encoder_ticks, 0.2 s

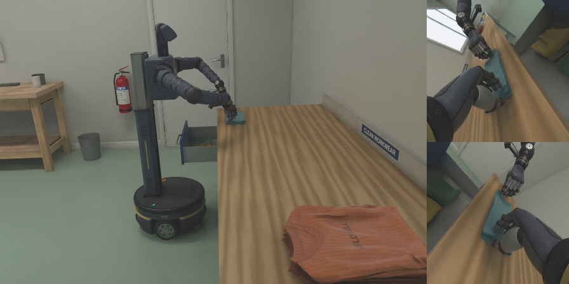R joints 71 50 -95 108 97 -28 -52, 476 -76 831, 25 19 -95, -3 98 19, 21, tips 15 29 124, 21 65 125, 4 65 125, -13 65 121, -28 66 109. L joints 83 65 -114 115 110 -17 -69, 455 167 832, 35 -16 -92, -3 98 -18, 22, tips 15 -29 124, 21 -66 125, 4 -66 125, -12 -66 122, -28 -68 109. Torso joints 664. Base. Camera 479 -2319 1490, -5 94 -34, 100 4 -4
2852,2621,962,3277,3153,1727,1456,21,15,29,124,21,65,125,4,65,125,-13,65,121,-28,66,109,2994,2790,751,3361,3298,1851,1259,22,15,-29,124,21,-66,125,4,-66,125,-12,-66,122,-28,-68,109,664,0,0,2048

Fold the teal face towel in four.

2852,2631,966,3281,3163,1722,1446,29,15,25,124,21,69,125,4,69,125,-13,69,121,-28,71,109,2986,2803,766,3360,3317,1837,1235,29,15,-25,124,21,-68,125,4,-69,125,-12,-69,122,-28,-72,109,664,0,0,2048
